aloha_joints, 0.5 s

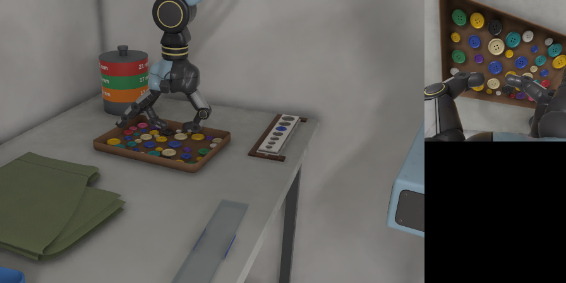R joints 17 36 24 109 -23 37 2, 700 10 48, 4 0 -100, 95 31 4, 35, tips 0 -31 157, 30 125 157, 0 28 160, -30 122 160. Torso joints 436. Base. Camera 107 836 479, 46 -78 -42, -86 -51 0
[0.302, 0.635, 0.411, 1.894, -0.402, 0.653, 0.031, 0.23, 0.000, -0.031, 0.157, 0.030, 0.125, 0.157, 0.000, 0.028, 0.160, -0.030, 0.122, 0.160, 0.436, 0.000, 0.000, 0.000]

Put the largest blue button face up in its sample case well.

[0.253, 0.688, 0.356, 1.896, -0.423, 0.584, 0.105, 0.23, 0.000, -0.030, 0.157, 0.030, 0.125, 0.157, 0.000, 0.028, 0.160, -0.030, 0.125, 0.156, 0.436, 0.000, 0.000, 0.000]
